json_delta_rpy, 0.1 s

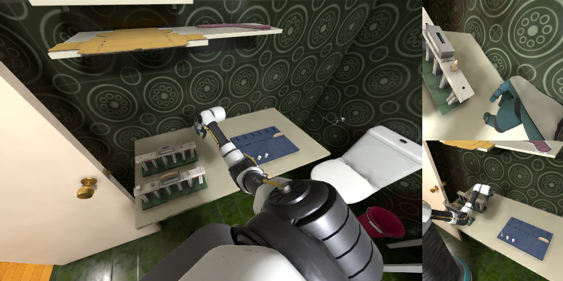R 584 -385 166, 0 0 -100, 98 17 0, 13, tips 15 27 124, 15 67 126, 7 43 75, -10 40 67, -22 39 60. Base. Head -38 46. Camera 55 -48 765, 55 -43 -72, -62 -79 0

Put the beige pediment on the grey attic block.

{"arm": {"position": {"x": 0.6, "y": -1.3, "z": -0.9}, "rotation": {"roll": 0.2, "pitch": 0.1, "yaw": 0.0}}, "base": {"forward": 5.5, "left": -21.0, "turn_left": -1.8}}
